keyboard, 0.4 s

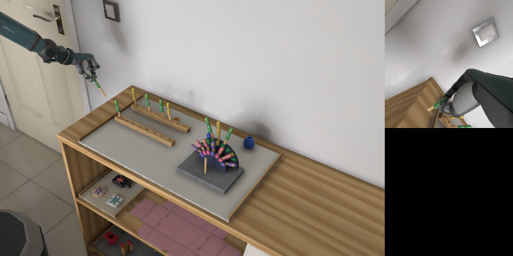R -407 926 1523, 36 93 -2, 59 -21 78, 3, tips 15 30 125, 17 52 126, 7 43 73. Base. Camera 1075, 0 62 79, 100 0 0

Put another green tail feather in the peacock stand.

> d36 f1 s28 k2 l3 x3
